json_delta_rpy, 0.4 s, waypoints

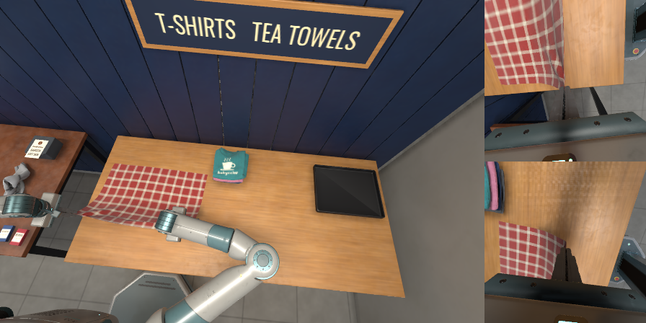R 467 -253 938, 15 0 -99, -99 0 -15, 2. L 467 262 938, 15 0 -99, -99 -1 -15, 2. Base. Camera 278 -496 1970, 47 2 -88, 10 -99 4

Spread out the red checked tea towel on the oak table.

{"right": {"position": {"x": -2.6, "y": 0.3, "z": -1.8}, "rotation": {"roll": 0.0, "pitch": 0.8, "yaw": 0.0}, "grip": 0.00}, "left": {"position": {"x": -2.9, "y": -0.3, "z": -1.3}, "rotation": {"roll": -0.2, "pitch": 1.0, "yaw": 0.0}, "grip": 0.00}, "base": {"forward": 0.1, "left": -0.2, "turn_left": 0.0}}
